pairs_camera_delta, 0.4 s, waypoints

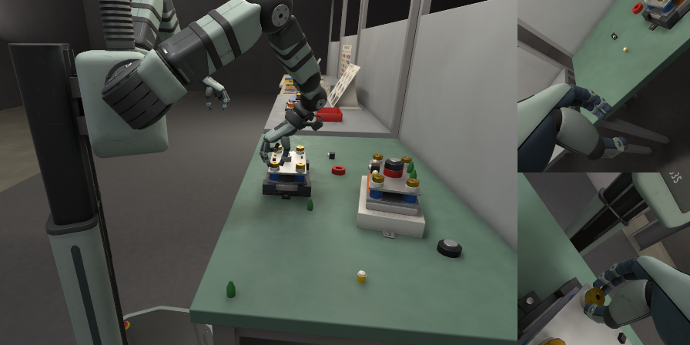R 47 -29 908, -1 93 37, -100 0 -4, 21, tips 13 23 104, 20 57 105, 5 57 105, -8 34 55. L -165 -258 1277, 0 93 37, -100 1 -2, 37, tips 12 -15 105, 20 -64 105, 5 -64 105, -8 -34 55. Base. Camera 1248, 1 -93 -37

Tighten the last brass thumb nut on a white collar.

R: position x=+1 y=+0 z=+0 rotation rx=-0.6 ry=+39.4 rz=+15.2 grip=-18 thumb thumb_x=+2 thumb_y=+22 thumb_z=-7 index index_x=-1 index_y=-13 index_z=-3 middle middle_x=+0 middle_y=-13 middle_z=-5 ring ring_x=+0 ring_y=+0 ring_z=-3 | L: position x=+0 y=+0 z=+1 rotation rx=+0.1 ry=+0.1 rz=+0.3 grip=+1 thumb thumb_x=+0 thumb_y=+0 thumb_z=+0 index index_x=+1 index_y=+0 index_z=+1 middle middle_x=+0 middle_y=+0 middle_z=+0 ring ring_x=+0 ring_y=+0 ring_z=-1 | base forward=+0 left=+0 turn_left=+0.0
